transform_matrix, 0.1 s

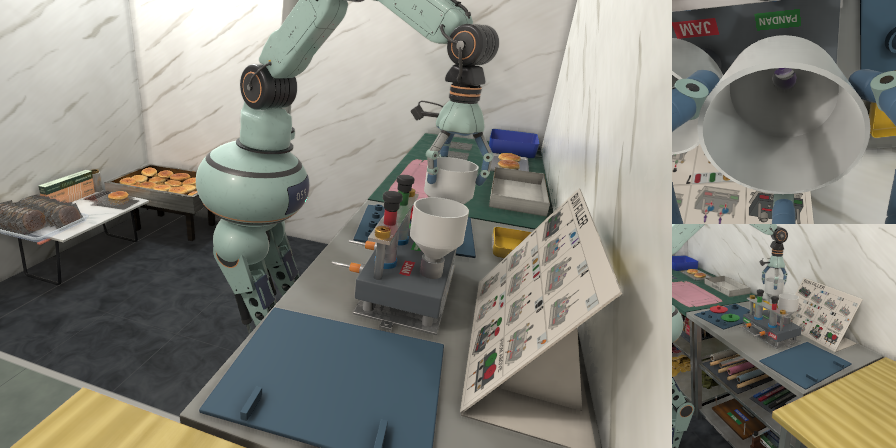R 533 -221 260, 0 0 -100, 58 82 0, 98, tips 0 -57 147, 49 28 147, -49 28 147. Base. Camera 605 -1171 543, -29 86 -41, 94 34 5
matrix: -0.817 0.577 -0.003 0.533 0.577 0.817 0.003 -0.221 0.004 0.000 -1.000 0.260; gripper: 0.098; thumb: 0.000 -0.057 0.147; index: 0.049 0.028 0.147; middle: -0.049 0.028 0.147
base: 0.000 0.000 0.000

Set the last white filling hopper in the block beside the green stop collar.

matrix: -0.816 0.577 -0.002 0.533 0.577 0.816 -0.003 -0.225 0.000 -0.003 -1.000 0.259; gripper: 0.082; thumb: 0.000 -0.048 0.147; index: 0.035 0.021 0.146; middle: -0.035 0.021 0.146
